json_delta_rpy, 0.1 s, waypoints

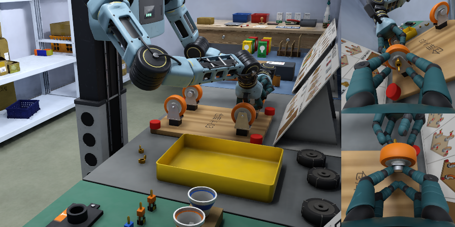R 465 39 918, 1 64 -77, 100 -1 1, 15, tips 18 -15 130, 19 16 130, -19 5 130, -19 -4 130. L 464 124 935, -2 -99 -12, -85 8 -53, 31, tips 18 24 131, 19 -24 131, -19 -24 131, -19 26 131. Base. Camera 658 -1171 1316, -35 87 -34, 93 37 -1

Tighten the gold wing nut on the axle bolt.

{"right": {"position": {"x": -0.5, "y": 2.7, "z": 1.1}, "rotation": {"roll": 0.4, "pitch": 0.3, "yaw": -0.5}, "grip": 0.00, "thumb": {"thumb_x": 0.2, "thumb_y": 28.2, "thumb_z": -16.8}, "index": {"index_x": 0.0, "index_y": -41.7, "index_z": -30.4}, "middle": {"middle_x": 0.0, "middle_y": -37.8, "middle_z": -33.6}, "ring": {"ring_x": 0.0, "ring_y": 38.4, "ring_z": -34.9}}, "left": {"position": {"x": -2.7, "y": 9.7, "z": -0.2}, "rotation": {"roll": 5.3, "pitch": 8.9, "yaw": 2.2}, "grip": 0.29, "thumb": {"thumb_x": 0.0, "thumb_y": 0.6, "thumb_z": 0.0}, "index": {"index_x": 0.0, "index_y": -0.9, "index_z": 0.0}, "middle": {"middle_x": 0.0, "middle_y": -1.6, "middle_z": -0.1}, "ring": {"ring_x": 0.0, "ring_y": -0.1, "ring_z": 0.3}}, "base": {"forward": 0.1, "left": 0.2, "turn_left": 0.0}}
